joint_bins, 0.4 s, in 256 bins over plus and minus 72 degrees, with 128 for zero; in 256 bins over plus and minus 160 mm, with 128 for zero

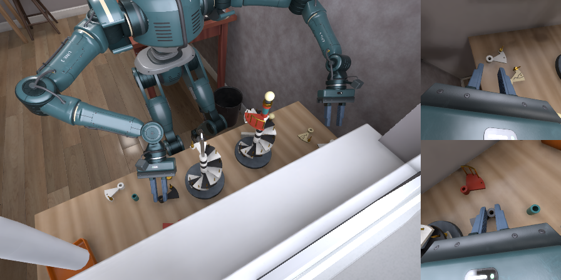R joints 81 55 -106 106 -150 70 100, 552 -323 27, 63 -32 -71, -47 -88 -1, 18. L joints 89 55 -109 72 -63 28 -29, 648 335 63, 61 -36 -71, -51 -86 0, 33. Torso joints 302. Base. Camera 833 -307 677, -49 29 -82, 53 85 -1

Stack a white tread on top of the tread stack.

138 136 133 137 139 127 110 0 128 128 128 128 128 128 128 75 128 128 128 128
